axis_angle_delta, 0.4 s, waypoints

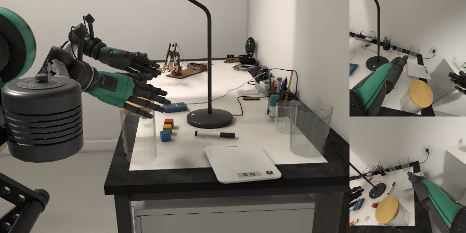R 401 155 228, 14 78 -61, 97 -23 -8, 28, tips 56 104 75, 27 141 100, 5 153 102, -17 145 98, -39 120 89. L 385 325 234, 31 -74 -60, -92 -40 2, 28, tips 56 -104 75, 27 -143 97, 4 -151 105, -18 -145 97, -39 -121 88. Camera 511 -743 503, 0 94 -35, 100 -2 -4

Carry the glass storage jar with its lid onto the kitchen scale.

right position: -0.4 5.0 -5.0; rotation: 0.97 -0.04 -0.26 25.9; gripper: 2.9; thumb: 0.0 0.0 0.0; index: 0.0 0.3 -0.3; ring: 0.0 -0.1 0.0; little: 0.0 0.3 -0.3
left position: 0.4 -3.0 -5.0; rotation: -0.91 -0.17 0.37 26.9; gripper: 2.9; thumb: 0.0 0.0 0.0; index: 0.0 0.0 0.0; middle: 0.0 -0.3 -0.4; ring: 0.0 0.1 0.0; little: 0.0 -0.2 -0.3
